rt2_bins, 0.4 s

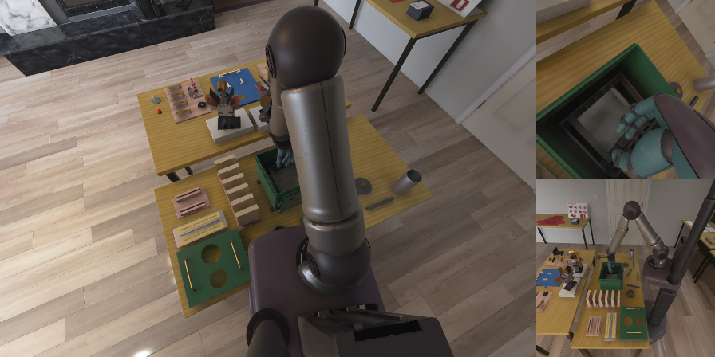R 450 24 244, -20 30 -93, 46 -81 -36, 20, tips 15 29 124, 24 64 125, 6 64 126, -10 41 65, -21 39 59. Base. Camera 6 145 981, 46 -7 -88, -14 -99 0

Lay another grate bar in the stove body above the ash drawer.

0 125 97 139 119 118 223 203 128 128 128 128 128 128 128 128 128 128 127 129 128 128 128 128 128 128
